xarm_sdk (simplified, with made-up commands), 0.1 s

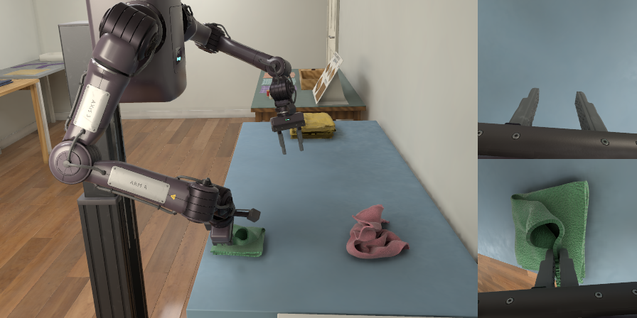R 252 -115 818, 8 57 -82, -5 -82 -57, 6. L 440 333 921, 17 -18 -97, -98 -17 -14, 50. Base. Camera 378 -1250 1446, -8 94 -33, 100 7 -4
right.set_servo_cartesian([252.2, -115.4, 817.8, -145.1, -2.2, -4.8])
right.set_gripper_position(49)
left.set_servo_cartesian([439.5, 332.5, 920.6, -171.6, -11.6, -82.0])
left.set_gripper_position(385)
base.move(0.0, 0.0, 0.0)

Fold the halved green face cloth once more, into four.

right.set_servo_cartesian([252.6, -116.1, 820.7, -144.8, -2.3, -4.8])
right.set_gripper_position(188)
left.set_servo_cartesian([439.5, 332.6, 920.6, -171.6, -11.6, -82.0])
